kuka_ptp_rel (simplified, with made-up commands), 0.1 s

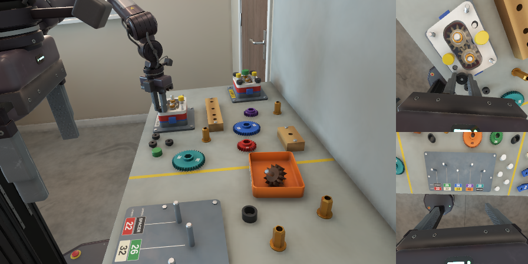R joints 14 137 -9 117 -74 44 113, 340 -437 313, 0 0 -100, 0 -100 0, 110. L joints 116 40 -130 114 -62 8 -154, 435 190 84, 1 0 -100, 73 -68 0, 25. Torso joints 765. Base. Camera 483 -712 470, 8 87 -49, 99 -14 -9

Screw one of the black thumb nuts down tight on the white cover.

R: PTP_REL {A1 -0.06, A2 0.00, A3 0.04, A4 -0.03, A5 0.01, A6 0.00, A7 0.01}
L: GRIP(36.2)
